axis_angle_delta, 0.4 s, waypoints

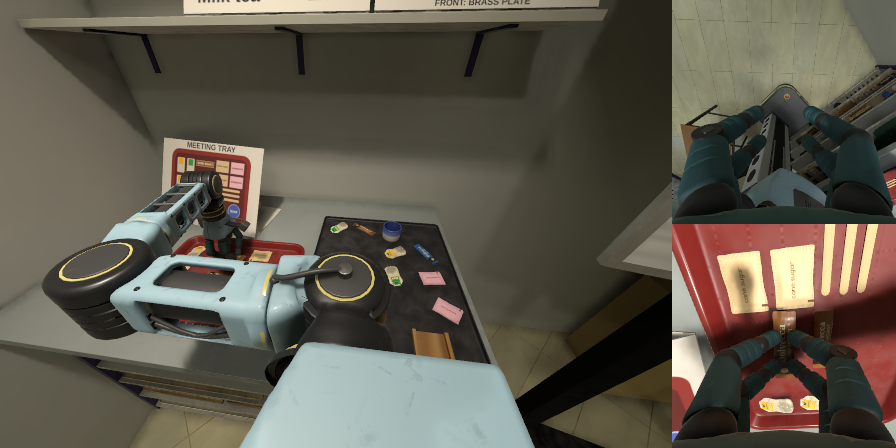R 428 -521 847, -1 0 -100, 8 100 0, 5, tips 19 -10 130, 19 11 130, -19 11 130, -19 -10 130. L 265 289 1070, 0 0 -100, 71 -70 0, 40, tips 19 28 131, 19 -28 131, -19 -28 131, -19 28 131. Base. Head -83 37. Camera 63 -86 1311, 9 -79 -60, -99 -12 0

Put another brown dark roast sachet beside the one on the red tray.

right position: 1.1 0.4 -2.6; rotation: 0.00 -0.11 0.99 3.9; gripper: 0.0; thumb: 0.0 0.5 -0.2; index: 0.0 -0.8 -0.3; middle: 0.0 -0.8 -0.3; ring: 0.0 0.8 -0.3
left position: 0.0 0.0 0.0; gripper: 4.0; thumb: 0.0 0.0 0.0; index: 0.0 0.0 0.1; middle: 0.0 0.0 0.1; ring: 0.0 0.0 0.1
base: 0.0 0.0 0.0
